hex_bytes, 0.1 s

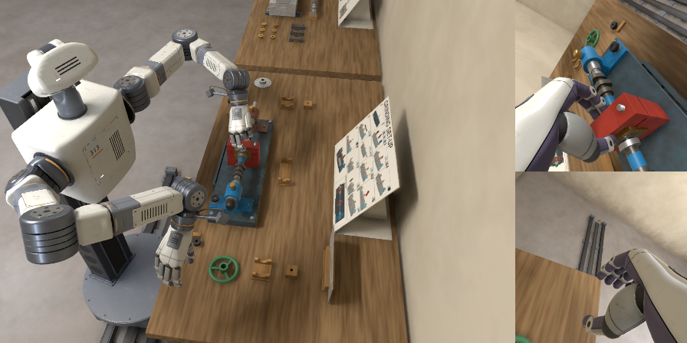R -195 979 542, 1 100 0, -39 0 -92, 56, tips 15 11 124, 21 83 126, 4 83 125, -12 83 122, -27 85 109. L -54 1007 1060, 26 97 -3, 16 -1 99, 30, tips 16 -24 124, 24 -69 125, 5 -68 125, -10 -43 56, -22 -42 51. Base. Camera 1145, 0 74 68, 100 0 0

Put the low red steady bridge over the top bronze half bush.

80080080080080080069780080080080080080080080080080080080080080080080580A80B800800800D89800800800800800800800800800800800800800800800800800800
